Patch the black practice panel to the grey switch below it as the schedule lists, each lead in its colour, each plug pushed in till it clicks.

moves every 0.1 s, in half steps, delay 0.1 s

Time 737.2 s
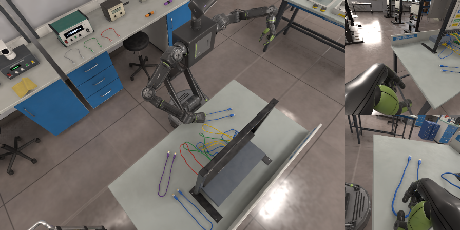C560 R532819428496593538599500512009t517530606i518564608m506543574r490540566l478539560e445753435 L657760551446577465446500584014t515474624i515433626m507456574r490460566l479461560e617758628

R527444536516532500500
R527446536516532498500
R525450534516530498500
R518462525512522500500
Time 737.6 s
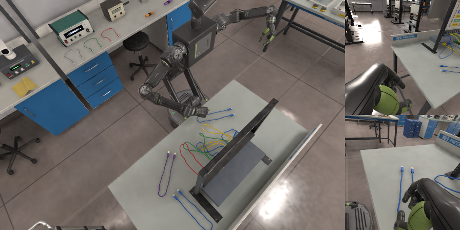C560 R539807436506587548599499489009t517530606i518564608m506543574r490540566l478539560e442747435 L657760551446577465446500584014t515474624i515433626m507456574r490460566l479461560e617758628

R512474516508514499500
hold
R500496502502502500500
hold
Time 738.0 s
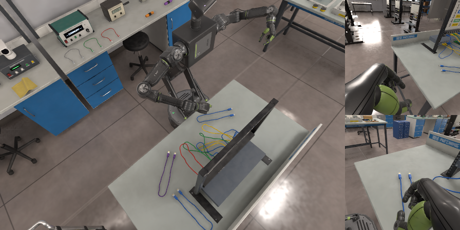C560 R541803439511585552598500480009t517530606i518564608m506543574r490540566l478539560e441746436 L657760551446577465446500584014t515474624i515433626m507456574r490460566l479461560e617758628

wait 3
Rt500499501i499501502
Rt501493509i498509511
Rt501480516i497525517
Rt501467516i497533514
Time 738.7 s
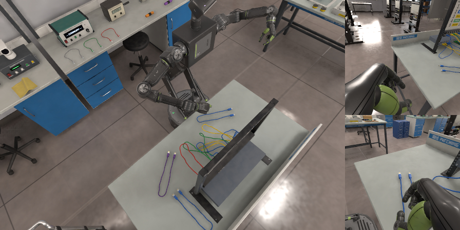C560 R541803439511585552598500480015t518526612i516570615m506543574r490540566l478539560e441746436 L657760551446577465446500584014t515474624i515433626m507456574r490460566l479461560e617758628

Rt500468509i500528506
Rt498477501
Rt497489498i501507498
hold
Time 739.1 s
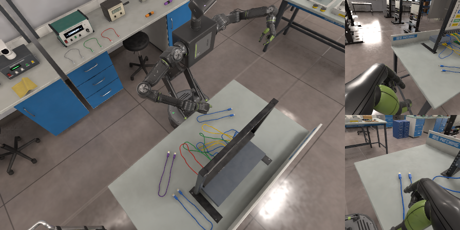C560 R541803439511585552598500480066t518491624i515601625m506543574r490540566l478539560e441746436 L657760551446577465446500584014t515474624i515433626m507456574r490460566l479461560e617758628

hold
Rt499499500
hold
hold
hold
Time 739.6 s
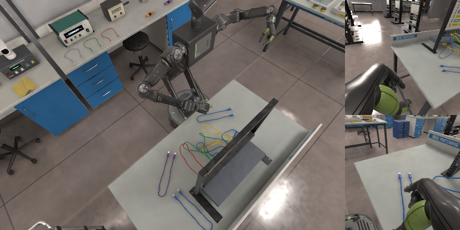C560 R541803439511585552598500480071t515487623i515604624m506543574r490540566l478539560e441746436 L657760551446577465446500584014t515474624i515433626m507456574r490460566l479461560e617758628

R504500499500504500500t500510502i500491501
R510502498500510498500t500513502i500488501
R520504499502520498500t500514501i500489500
R531506497505528497500
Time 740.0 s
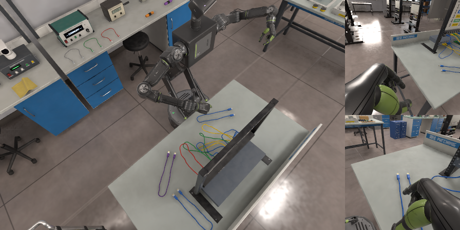C560 R544803439515584552596500472053t515499626i515591626m506543574r490540566l478539560e441746436 L657760551446577465446500584014t515474624i515433626m507456574r490460566l479461560e617758628

R537508496505532497500i500493499
R539510496505534497500t500503498i500488500
R539508496505534497500t500509499i500487500
R539508498505534495500t500511500i500488500
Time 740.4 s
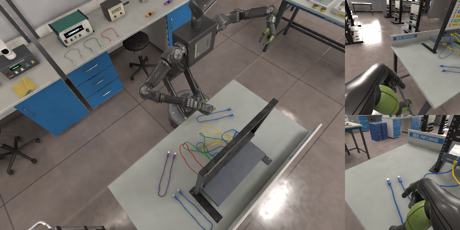C560 R553805438529582550587499450040t515506624i515580625m506543574r490540566l478539560e444750435 L657760551446577465446500584014t515474624i515433626m507456574r490460566l479461560e617758628

R539508498505536495500t500512500i500488500
R539510498507536495500t500511500i500495500
R539510496505536497500t500509500i500495500e521550507
R541510494505536497500t500509500i500497500
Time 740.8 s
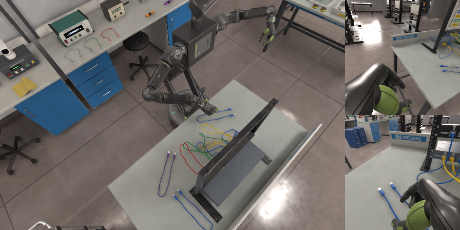C560 R562807437544578544571500430022t515520624i515571625m506543574r490540566l478539560e448759436 L657760551446577465446500584014t515474624i515433626m507456574r490460566l479461560e617758628

R543512494503536496500t500501500i500494499
R543518494500536498500t500502500i499498500
R546522493500538498500t500502500i500497500
R546524493500538500500t501507499i501494499m500500499r500500499l501501498
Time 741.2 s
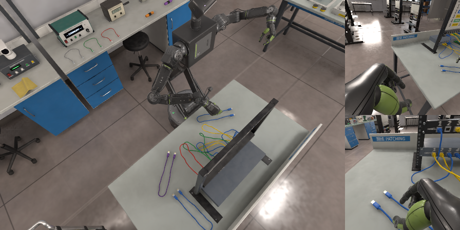C560 R573811436556576532550500413016t515524624i515567625m506543574r490540566l478539560e456776441 L657760551446577465446500584014t515474624i515433626m507456574r490460566l479461560e617758628

R545526495500536500500t500501500i500498500m500500501r500500501l501500500
R547526495498536500500t500501500i500502500
R545526497498534500500i499504501r500500501l500500501
R541522496500530500500e565548538
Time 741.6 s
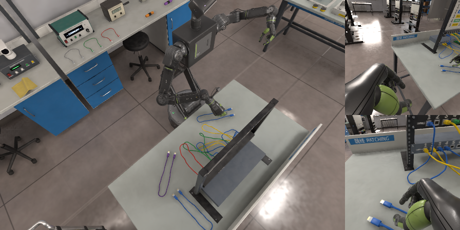C560 R583817434562576517526500403013t515526624i516566625m506543575r490540566l479539560e470792451 L657760551446577465446500584014t515474624i515433626m507456574r490460566l479461560e617758628

R529516496500522500500e549530526
R516508498498514500500e532518517
R506502499498508500500
hold
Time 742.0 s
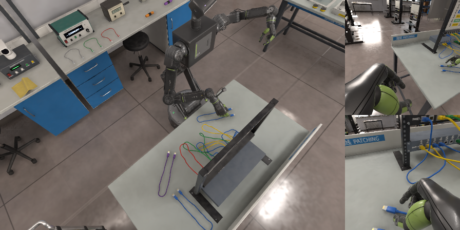C560 R588819433564576509514499401014t515526624i515567626m506543575r490540566l479539560e477796455 L657760551446577465446500584014t515474624i515433626m507456574r490460566l479461560e617758628

hold
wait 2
R508506499502498500500
R518512499502496500500
R527520498500494500500
